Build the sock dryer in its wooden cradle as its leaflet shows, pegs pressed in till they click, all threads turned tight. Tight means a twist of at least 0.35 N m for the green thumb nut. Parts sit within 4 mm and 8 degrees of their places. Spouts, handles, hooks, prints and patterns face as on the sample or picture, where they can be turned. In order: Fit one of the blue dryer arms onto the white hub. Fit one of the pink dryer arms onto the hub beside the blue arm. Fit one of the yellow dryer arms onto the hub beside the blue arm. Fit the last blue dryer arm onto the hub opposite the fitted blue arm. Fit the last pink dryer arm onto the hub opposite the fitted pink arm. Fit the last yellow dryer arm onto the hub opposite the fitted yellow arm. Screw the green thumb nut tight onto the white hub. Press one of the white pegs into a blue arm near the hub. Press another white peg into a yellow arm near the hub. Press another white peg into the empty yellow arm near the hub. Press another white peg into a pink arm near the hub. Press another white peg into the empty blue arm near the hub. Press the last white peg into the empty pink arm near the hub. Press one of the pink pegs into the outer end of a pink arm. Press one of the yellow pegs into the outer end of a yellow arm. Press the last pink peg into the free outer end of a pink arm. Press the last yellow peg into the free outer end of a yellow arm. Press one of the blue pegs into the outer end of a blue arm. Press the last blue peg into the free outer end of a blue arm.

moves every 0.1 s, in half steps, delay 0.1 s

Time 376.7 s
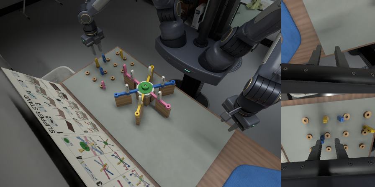C556 R430670436500600500570500571032e492564445 L582655315500600500463500593032e619553369

R471568524
R488552511
R499526502
hold
hold
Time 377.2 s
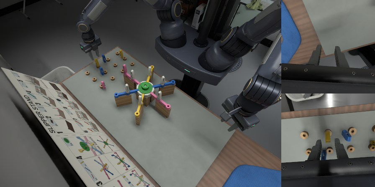C556 R426681439500600500570500571032e485570444 L582655315500600500463500593032e619553369

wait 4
R502498501
hold
hold
hold
R502520501
R500544500
R500558500
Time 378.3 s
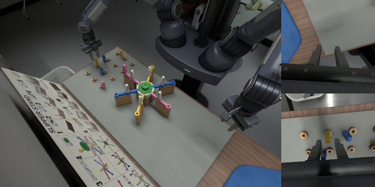C556 R427686439500600500570500571032e483573442 L582655315500600500463500593032e619553369

R500554500498498499500
R501544503
R501532503500500500500
R502516501
hold
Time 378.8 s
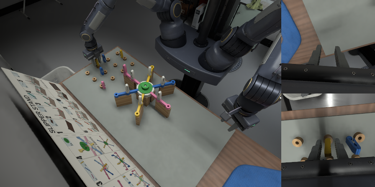C556 R426696439500600500570500572032e479579441 L582655315500600500463500593032e619553369

hold
hold
R502498501500500500468
hold
hold
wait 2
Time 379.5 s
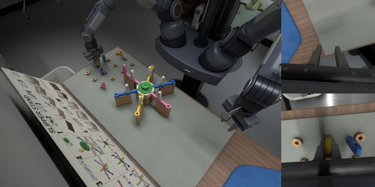C556 R427696439500600500570500572012e479579441 L582655315500600500463500593032e619553369

hold
R499490502
R500470500500498500500
R505444491500490500500
R511420474500480500500
R518410449500466500500
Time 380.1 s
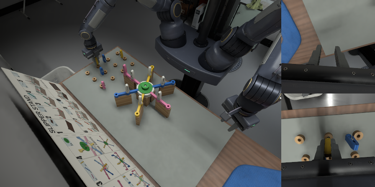C556 R427688438500600500566500575012e483573442 L582655315500600500463500593032e619553369

R527414423500454500500e552460487
R538430403500448500500
R543442392500444500500
R548454391500442500500
R553462387500440500500
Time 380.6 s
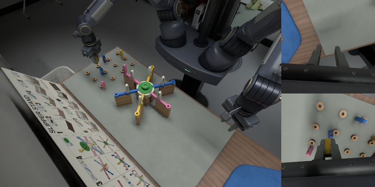C556 R436669415500600500528500596012e496565439 L582655315500600500463500593032e619553369

R559470389500440500500
R562474387498438499500
R565478391498438499500
R569482392500438500500
R572484395500438500500
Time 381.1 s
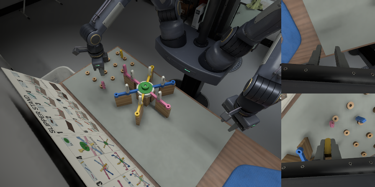C556 R452662385500600500473500596012e503566431 L582655315500600500463500593032e619553369

R575486398500438500500
R581486398498438499500
R585488399498438499500e529526455
R584494407500440500500e530532453
R589498407500438500500e529536450
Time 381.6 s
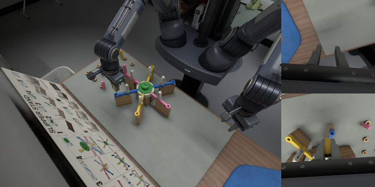C556 R473659358500600500426500567012e510572420 L582655315500600500463500593032e619553369

R584506416498444499500e525538454
R577516430498450499500
R560526450500462500500
R535530471500476500500
R514526490
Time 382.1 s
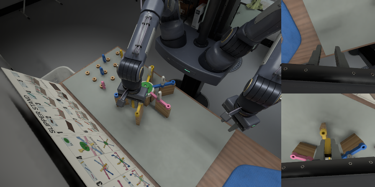C556 R492663340499600501404499529012e516581410 L582655315500600500463500593032e619553369

R502512501499496497500
hold
hold
R501498503
R501504503
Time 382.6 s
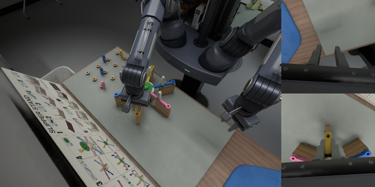C556 R493666339500600500403500526012e515581410 L582655315500600500463500593032e619553369

R501516503499502502500
R499524502
R499524502
R499520502
R501518503
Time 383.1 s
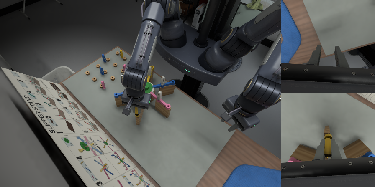C556 R493671339500600500404499527012e515583408 L582655315500600500463500593032e619553369

R501518503
R501522503
R499524502
R499530502
R499522502
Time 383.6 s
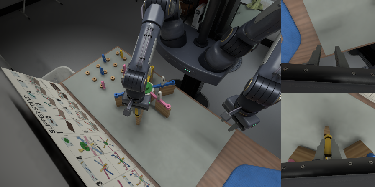C556 R493673339499600500404499527012e515584408 L582655315500600500463500593032e619553369

R499506502
R499500502
R501498503
hold
hold
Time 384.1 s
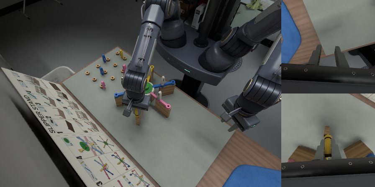C556 R493673339500600500404499527012e515584408 L582655315500600500463500593032e619553369

hold
hold
hold
R499498504
hold
hold
R499500504500500500520
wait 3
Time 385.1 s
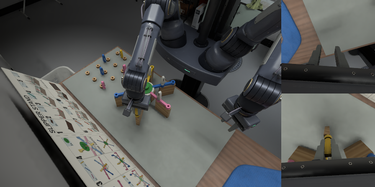C556 R493673339500600500404500527019e515584408 L582655315500600500463500593032e619553369

hold
hold
R501486503
R501468503
R499440502
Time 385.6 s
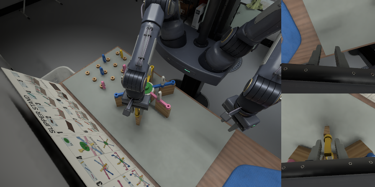C556 R493670339500600500404500527032e515583409 L582655315500600500463500593032e619553369

R499412504
R495392509500498500500
R485386520
R465418543500496500500
R439474571500492500500
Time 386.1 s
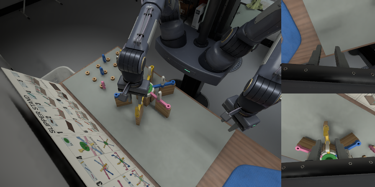C556 R489646343499600500403499525032e514573416 L582655315500600500463500593032e619553369

R422522592500490500500
R419542594500490500500
R419546594500490500500
R419550596500490500500e460490540
R419550596500492500500
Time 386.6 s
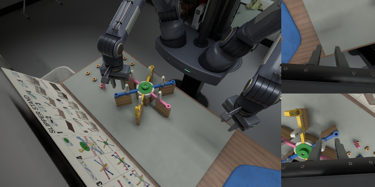C556 R468656366500600500401500516032e504566430 L582655315500600500463500593032e619553369

R422552592500492500500
R422554591500490500500
R426560587500490500500
R432564579500492500500
R442568568500494500500
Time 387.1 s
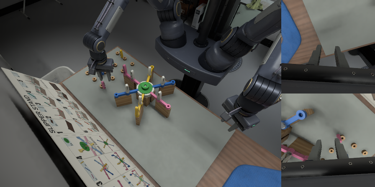C556 R448671388500600500400500508032e491569438 L582655315500600500463500593032e619553369

R462560547500496500500
R481550527
R494532511501498503500
hold
R499502502500500500500
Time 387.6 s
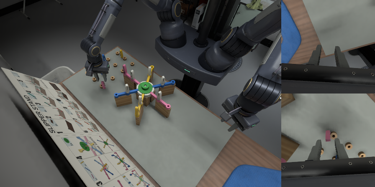C556 R442682395500600500400500505032e485574438 L582655315500600500463500593032e619553369

hold
hold
R503520499500498500500
R503542497
R503556499500498500500
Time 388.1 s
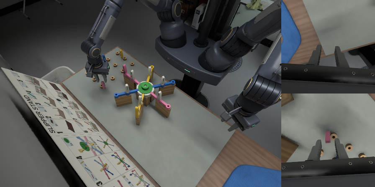C556 R442687394500600500400500505032e484576437 L582655315500600500463500593032e619553369

R500556500
R501546503
R501530503
R501516503
hold
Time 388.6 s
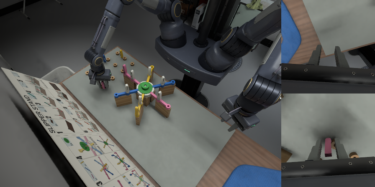C556 R443697394500600500400500504032e481582434 L582655315500600500463500593032e619553369

hold
hold
R500498500500500500468
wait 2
R501498503
hold
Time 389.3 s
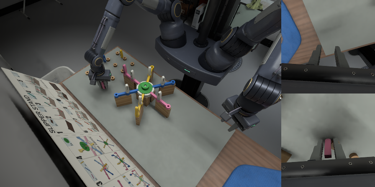C556 R442697394500600500400500504012e481582433 L582655315500600500463500593032e619553369

hold
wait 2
R501488503
R501470503
R504442499500496500500
R507412498500494500500
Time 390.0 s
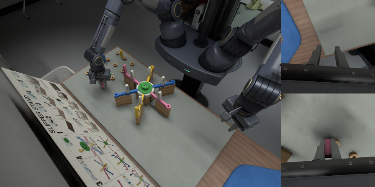C556 R443693394500600500400500504012e483579435 L582655315500600500463500593032e619553369

R519392493500490500500
R532380485500486500500e546440525
R548384476500484500500
R563394468500482500500
R581408459500478500500
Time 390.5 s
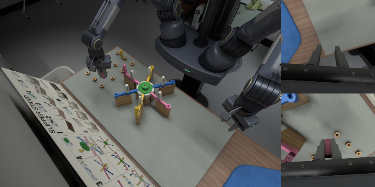C556 R451665390500600500400500493012e494564443 L582655315500600500463500593032e619553369

R593424454501476498500
R601438448501474498500
R606452446500472500500
R611464443500472500500
R616474441500472500500
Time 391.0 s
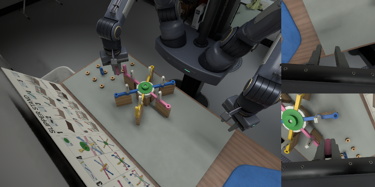C556 R476648377500600500405500470012e506557443 L582655315500600500463500593032e619553369

R614482440500472500500
R614490440500472500500
R616496441498472499500e544508455
R616506441498472499500
R613520442498472499500
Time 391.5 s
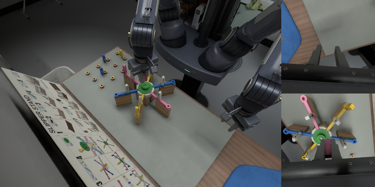C556 R506645361500600500415500447012e517559433 L582655315500600500463500593032e619553369

R608542446500472500500
R587560457500476500500
R563574468499482497500
R535574482499488497500
R514558494498494499500
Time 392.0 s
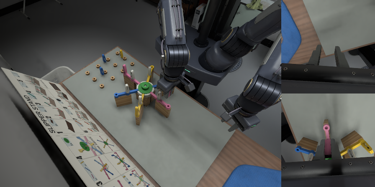C556 R529659349500600500428500431012e524568419 L582655315500600500463500593032e619553369

R504534501
R501514504
R499502504
hold
hold
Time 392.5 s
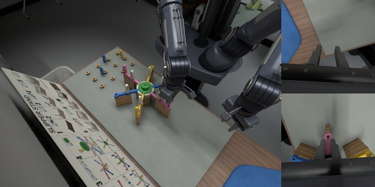C556 R530666349500600500429500429012e524569418 L582655315500600500463500593032e619553369

R499510502500498500500
R499522502502498501500
R499526502
R499522502
R499518504
R499516504
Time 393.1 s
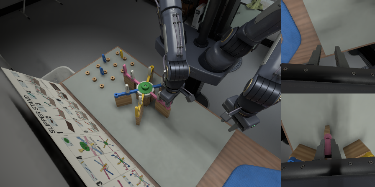C556 R530671348500600501430500429012e524572415 L582655315500600500463500593032e619553369

R499518504
R499520504
R499524504
R499522504
R499512504
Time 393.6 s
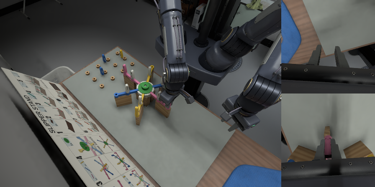C556 R530673348500600500430500429012e524573414 L582655315500600500463500593032e619553369

R499500504
R499496504
hold
hold
hold
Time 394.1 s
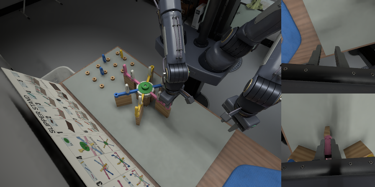C556 R530673348500600501430500429012e524572415 L582655315500600500463500593032e619553369

R499498504500500500520
hold
hold
hold
hold
hold
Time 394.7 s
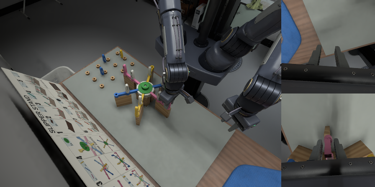C556 R530673349500600501430500429032e524572415 L582655315500600500463500593032e619553369

R501494503
R501478503
R501454503
R499422502
R498400508
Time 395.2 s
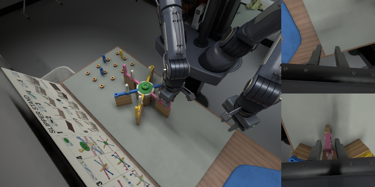C556 R530664348500600500430500429032e524569418 L582655315500600500463500593032e619553369

R483396532500502500500
R465406562
R447444592500504500500e478444587
R437484610500506500500
R435512616
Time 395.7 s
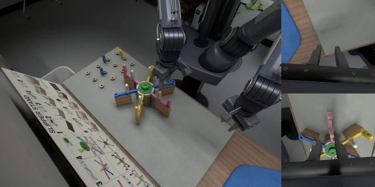C556 R520646365500600500428500431032e519556437 L582655315500600500463500593032e619553369

R432524619502506501500
R435530618
R435530616500504500500
R432530619500506500500
R433530617500506500500
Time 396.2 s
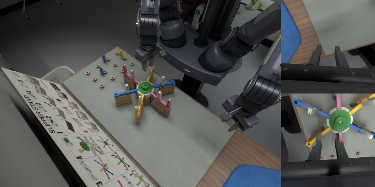C556 R502653395500600500425500434032e511550459 L582655315500600500463500593032e619553369

R435530616500504500500
R436530614500504500500
R435532616502506501500
R435534616502506501500
R436536614500506500500
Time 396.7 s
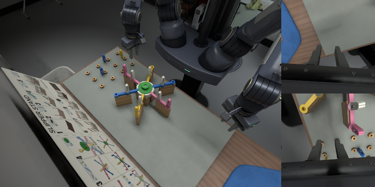C556 R484662425500600500422500438032e508549476 L582655315500600500463500593032e619553369

R437538612
R434542613502504501500
R438546608502504501500
R446550596499506502500
R455552580
